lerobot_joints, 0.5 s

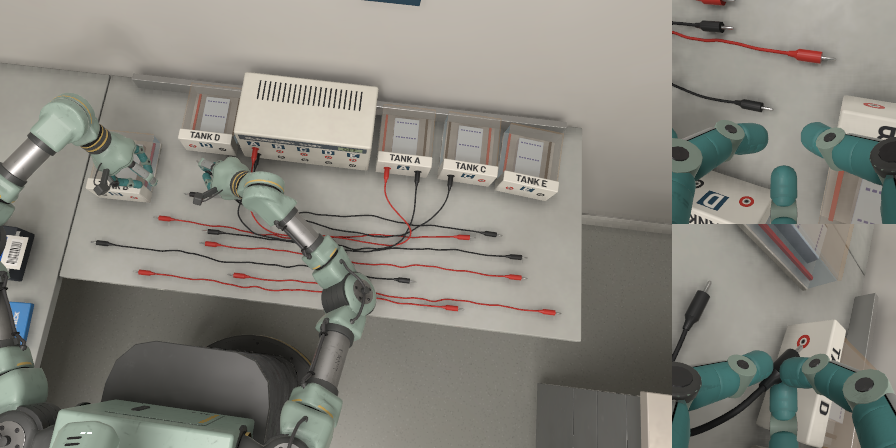R joints 58 14 -52 86 82 -72 65, 621 83 106, 36 71 -61, 89 -6 45, 6, tips 0 -17 145, 6 3 145, -9 5 146. L joints 90 37 -86 70 143 -110 16, 572 213 130, -13 -32 -94, -61 77 -17, 25, tips 0 21 147, 17 -10 147, -18 -10 147. Torso joints 311. Base. Camera 239 -273 1242, 25 3 -97, 13 -99 0
{"right_j1.pos": 58.2, "right_j2.pos": 14.1, "right_j3.pos": -51.8, "right_j4.pos": 86.0, "right_j5.pos": 82.4, "right_j6.pos": -71.5, "right_j7.pos": 65.4, "right_grip.pos": 4, "right_thumb_x.pos": 0.0, "right_thumb_y.pos": -16.7, "right_thumb_z.pos": 145.2, "right_index_x.pos": 5.6, "right_index_y.pos": 2.5, "right_index_z.pos": 144.6, "right_middle_x.pos": -9.1, "right_middle_y.pos": 4.9, "right_middle_z.pos": 145.6, "left_j1.pos": 90.0, "left_j2.pos": 37.1, "left_j3.pos": -85.7, "left_j4.pos": 70.4, "left_j5.pos": 143.4, "left_j6.pos": -109.7, "left_j7.pos": 16.2, "left_grip.pos": 18, "left_thumb_x.pos": 0.0, "left_thumb_y.pos": 21.0, "left_thumb_z.pos": 147.0, "left_index_x.pos": 17.3, "left_index_y.pos": -10.3, "left_index_z.pos": 146.5, "left_middle_x.pos": -18.0, "left_middle_y.pos": -10.5, "left_middle_z.pos": 147.0, "t1.pos": 310.9, "forward.pos": 0.0, "left.pos": 0.0, "turn_left.pos": 0.0}

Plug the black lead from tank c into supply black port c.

{"right_j1.pos": 58.2, "right_j2.pos": 14.2, "right_j3.pos": -51.9, "right_j4.pos": 86.3, "right_j5.pos": 82.3, "right_j6.pos": -71.6, "right_j7.pos": 65.6, "right_grip.pos": 0, "right_thumb_x.pos": 0.0, "right_thumb_y.pos": -11.0, "right_thumb_z.pos": 142.8, "right_index_x.pos": -1.8, "right_index_y.pos": -0.9, "right_index_z.pos": 140.0, "right_middle_x.pos": -0.8, "right_middle_y.pos": -0.7, "right_middle_z.pos": 140.6, "left_j1.pos": 90.0, "left_j2.pos": 37.5, "left_j3.pos": -85.6, "left_j4.pos": 71.1, "left_j5.pos": 143.3, "left_j6.pos": -109.5, "left_j7.pos": 16.5, "left_grip.pos": 18, "left_thumb_x.pos": 0.0, "left_thumb_y.pos": 21.7, "left_thumb_z.pos": 146.7, "left_index_x.pos": 17.3, "left_index_y.pos": -9.9, "left_index_z.pos": 146.3, "left_middle_x.pos": -18.0, "left_middle_y.pos": -10.8, "left_middle_z.pos": 147.0, "t1.pos": 310.9, "forward.pos": -4.8, "left.pos": 4.0, "turn_left.pos": -0.9}
